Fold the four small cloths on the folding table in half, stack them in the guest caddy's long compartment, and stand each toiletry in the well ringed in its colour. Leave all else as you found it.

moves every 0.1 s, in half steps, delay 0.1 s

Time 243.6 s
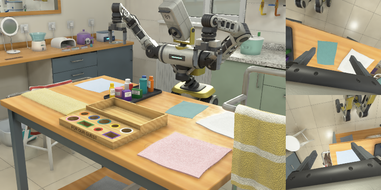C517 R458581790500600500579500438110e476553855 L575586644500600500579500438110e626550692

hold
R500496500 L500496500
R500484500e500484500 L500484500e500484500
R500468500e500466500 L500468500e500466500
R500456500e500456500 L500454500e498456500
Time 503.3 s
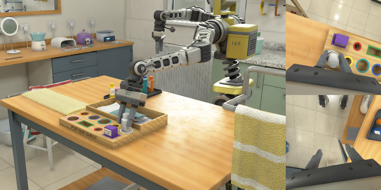C517 R524590761500600499471499404075e581536806 L482618544476592469421500562036e558557594

L500512500
L500510500
L500508500
L500506500
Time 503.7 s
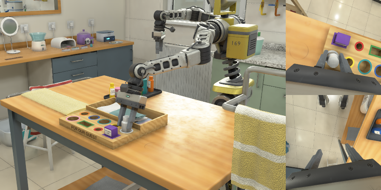C517 R524590761500600499471499404075e581536806 L482621543476592469421500562036e558559595

L500506500
hold
hold
hold
L500504500502500500512
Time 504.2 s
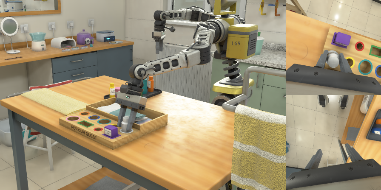C517 R524590761500600499471499404075e581536806 L482622543476592469421500562036e558559595

hold
L500504500500500500500
hold
hold
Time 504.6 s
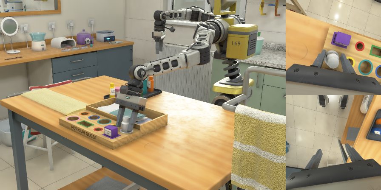C517 R524590761500600499471499404075e581536806 L482622544476592469421500562048e558559595

hold
L502488501
L503474503
L509464512
L515458521
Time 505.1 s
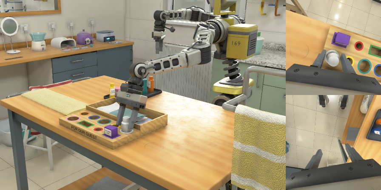C517 R524590761500600500471499404075e581536806 L482620544476592469421500562048e559559594

L521456526
L524456529
L524462537
L522470546
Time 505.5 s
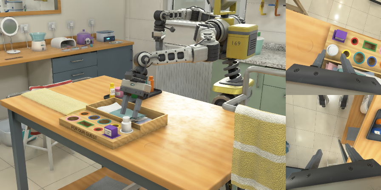C517 R524590761500600500471499404075e581536806 L486611549476592469421500562048e567556593

L514480556
L505490565e518502500
L498496568e515502501
L496500569e506504501
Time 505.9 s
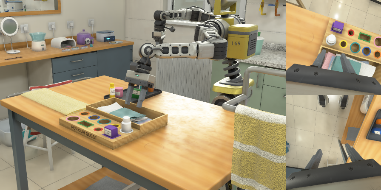C517 R524590761500600500471499404075e581536806 L490605562476592469421500562048e574554592

L495502571500504500500
L493502574500510502497
L494502576500520502500
L492500576499530504500
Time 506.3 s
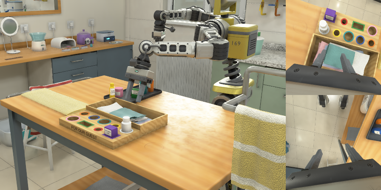C517 R524590761500600500471499404075e581536806 L489605578474592470424500564048e576554592

L490500577499534504500e513508501
L490500579499536504497
L491502580499536506500
L493502580499534506500
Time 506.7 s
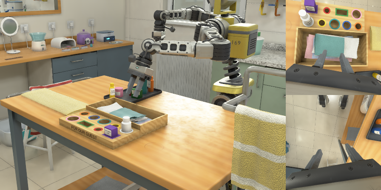C517 R524590761500600500471499404075e581535806 L487605593465591475439498579042e577555592

L493500580499534504500e498504499
L491500580499534504497e488510501
L491500580499534506500
L493500580501534506500
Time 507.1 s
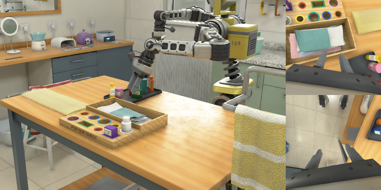C517 R524590761500600499471499404075e581536806 L486605613455588486465497594039e577556592

L493502580499534504500
L493500580499534504500e471502501
L493500580499534504500e475504498
L495500580499534506497e471502501
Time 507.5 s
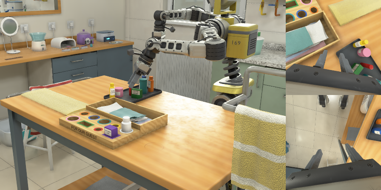C517 R524590761500600500471499404075e581536806 L484605631450586498491497600039e572555592

L494500578499534506500e467496502
L494500576499534506500e462498505
L494500576499534504500e460496504
L496500575499534504500e456496507
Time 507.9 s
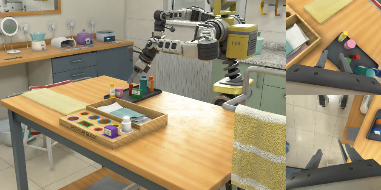C517 R524590761500600499471499404075e581536806 L483605646447584510514498599036e564555593

L495500573499534506500
L495500571499532506500
L498506566499522502500
L496514561500510500500
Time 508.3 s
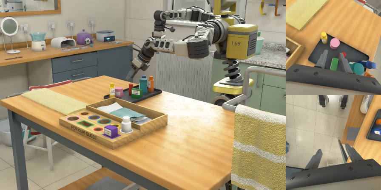C517 R524590761500600500471499404075e581536806 L482605665448582524542500591036e554553595

L496526550
L498540535
L500548518
L499550504
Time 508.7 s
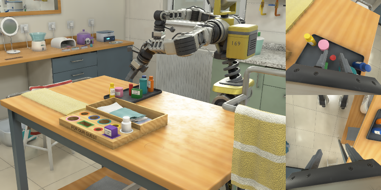C517 R524590761500600500471499404075e581536806 L481610676449582526546500589036e542552599

L500540498
L500526500
L500514500
L500506500
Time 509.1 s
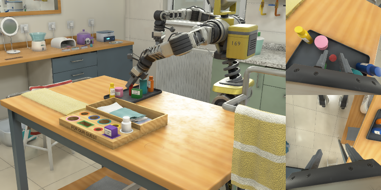C517 R524590761500600500471499404075e581536806 L481620677449582526546500589036e538551601

L500502500
hold
hold
L500500498500500500497
hold
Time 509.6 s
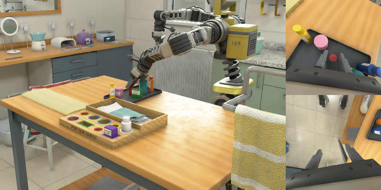C517 R524590761500600499471499404075e581536806 L481621677449582526546500589036e538551601

L498500499
L498500499500500500497
L500500500
L500500500500500502497
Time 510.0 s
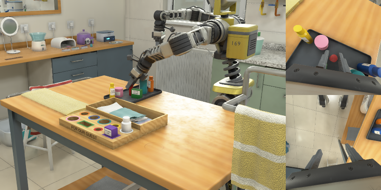C517 R524590761500600499471499404075e581536806 L481621677449582526546500589030e538551601

hold
L502500500500500500497
hold
L500500500500500500497
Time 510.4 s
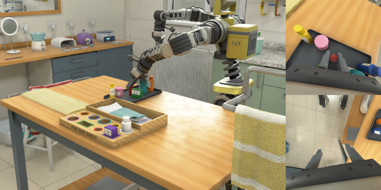C517 R524590761500600499471499404075e581536806 L481621677449582526546501589024e538551601

hold
L500500500500500500497
hold
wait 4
L500496500
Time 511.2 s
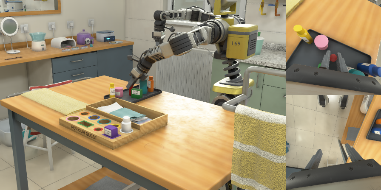C517 R524590761500600499471499404075e581536806 L481621677449582526546501589021e538551601

L500488500
L500468500e515504492
L500446500e518506491
L500436498e519508493
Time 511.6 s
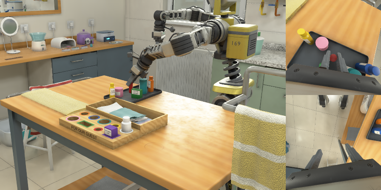C517 R524590761500600499471499404075e581536806 L481616677449582526546500589021e540551600

L498436492
L493446473500494500500
L490460449500488500500
L485478432500480500500
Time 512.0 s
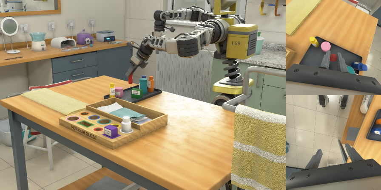C517 R524590761500600499471499404075e581536806 L480603672448582525544501590021e545553598

L483494422500474500500
L482502418500472500500e541510490
L482502416500472500500e537514493
L481502414500472500500e535510493
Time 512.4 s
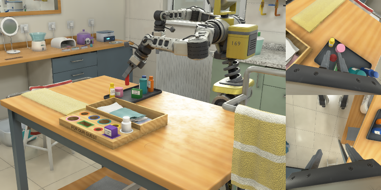C517 R524590761500600499471499404075e581536806 L476601655444582515525500597021e555554595

L481502414500472500500e530502495
L483502412500472500500e528502495
L482500410500472500500e526504496
L482500410500472500500e520504497
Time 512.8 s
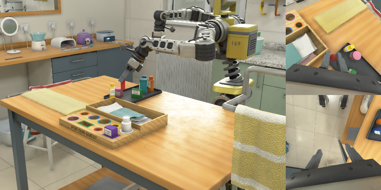C517 R524590761500600499471499404075e581536806 L472602635443582503504500600021e563556593

L483502412498472500500e512504499
L482502410498470500500e506506501
L482502410500470500500
L484502409500472500500
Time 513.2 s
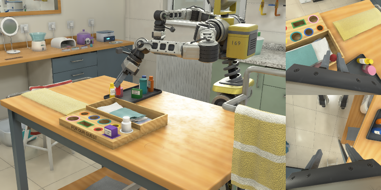C517 R524590761500600499471499404075e581536806 L468602615444582489482500598021e566557593

L485500411500472500500e496498499
L483500412500472500500e488502501
L483502412500472500500e486506503
L485502413498472500500
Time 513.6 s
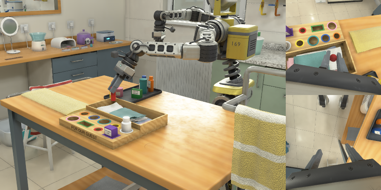C517 R524590761500600499471499404075e581536806 L464602595447582478461500592021e564556593

L485502415498472500500
L485502415500472500500
L486500417500472500500e470500505
L486500419498472500500
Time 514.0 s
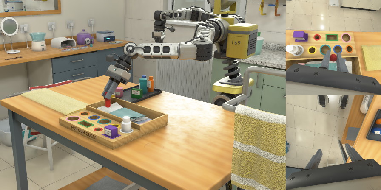C517 R524590761500600499471499404075e581536806 L461603576453582467442500582021e559555594

L487500421498474500500
L485500423
L486502427500496502500
L485508432
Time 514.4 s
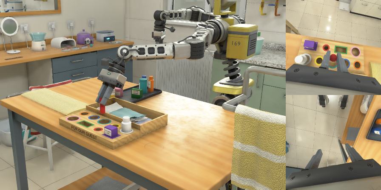C517 R524590761500600499471499404075e581536806 L458603560459582461431500572021e551554596

L487516439
L490532457
L494546477
L498536490
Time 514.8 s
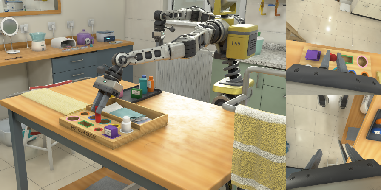C517 R524590761500600499471499404075e581536806 L455609547458582461431499572021e543554599

L501520498
hold
hold
hold
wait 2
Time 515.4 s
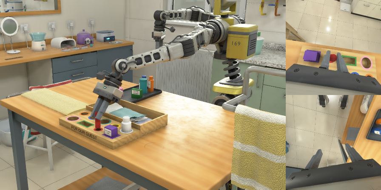C517 R524590761500600499471499404075e581536806 L455612546458582460431499572021e541554600

L500504500
L500508502
L499506502
L500504500
L500502500
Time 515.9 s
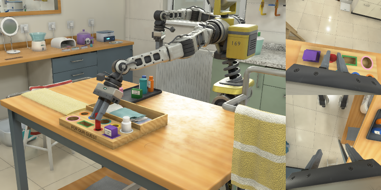C517 R524590761500600499471499404075e581536806 L455614546458582460431499572021e541554600

hold
hold
L500502500
L500504500
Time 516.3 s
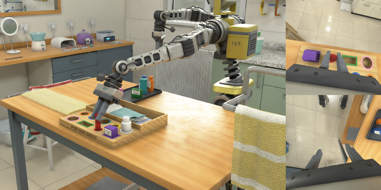C517 R524590761500600499471499404075e581536806 L455614546458582460431499572021e541554600

L498504500
L498506500
L500506500
L502508500
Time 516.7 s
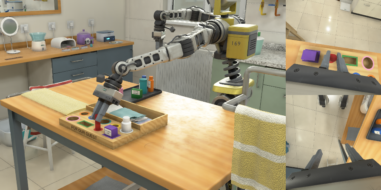C517 R524590761500600499471499404075e581536806 L455615546458582460431499572021e541554600

hold
hold
hold
L500504500
L500510500
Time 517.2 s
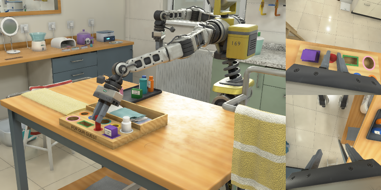C517 R524590761500600499471499404075e581536806 L455616546458582460431499572021e541554600

L500512500
L500510500
L500510500
L500508500
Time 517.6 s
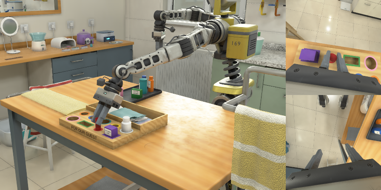C517 R524590761500600499471499404075e581536806 L455618546458582460431499572021e540554601

L498506500
L500506500
hold
hold
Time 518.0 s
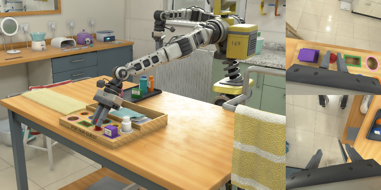C517 R524590761500600499471499404075e581536806 L455620546458582460431499572021e539554601

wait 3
L502502500
hold
L501502498500500498500
hold
hold
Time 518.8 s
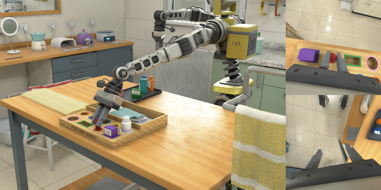C517 R524590761500600499471499404075e581536806 L455620546458582460431499572021e539554601

L500502500500500500512
hold
hold
hold
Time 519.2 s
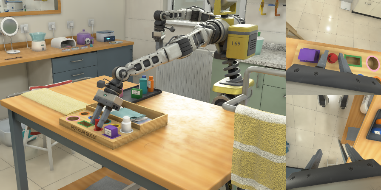C517 R524590761500600500471499404075e581536806 L455620546458582460431500572033e539554601

hold
L500500500
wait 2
L500490502e507504496
L505476505e524504490
L517464519e546506478
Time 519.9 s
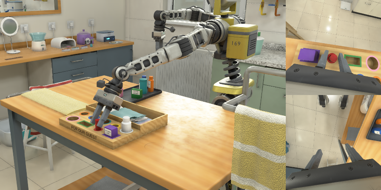C517 R524590761500600499471499404075e581536806 L455619546458582460431500572033e539555601

L532456529
L538450536
L538456546
L534470562
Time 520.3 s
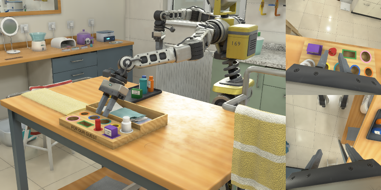C517 R524590761500600499471499404075e581536806 L460611551458582460431500572033e552555596

L528484573500498500503
L524496583e530504495
L519502588502496500506e518506498
L520504590502492500500e506498499
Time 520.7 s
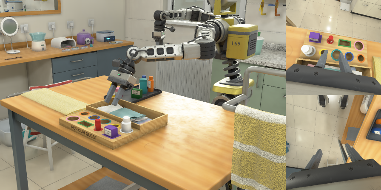C517 R524590761500600499471499404075e581536806 L468605567458581459430500572036e563555593

L522506591501488498506e500500500
L521504594501488498500
L519504594502488500506
L523504593502488500500
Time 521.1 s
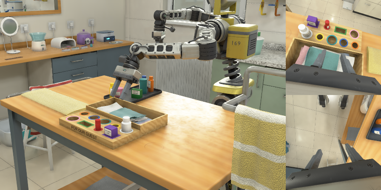C517 R524590761500600500471499404075e581536806 L473605588462582457425500566047e563554593

L523502593502488500506e470500505
L521502596502488500500e461502508
L521502596500488498505e448502513
L523504593500488498500
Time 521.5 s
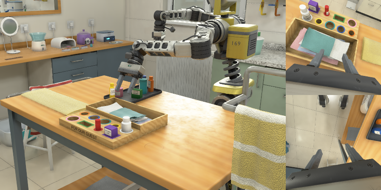C517 R524590761500600500471500404075e581536806 L478606609466582454419499559059e556554594

L520502592502488500505
L522502591502488500500
L522502591500488500500
L522502589500488500500
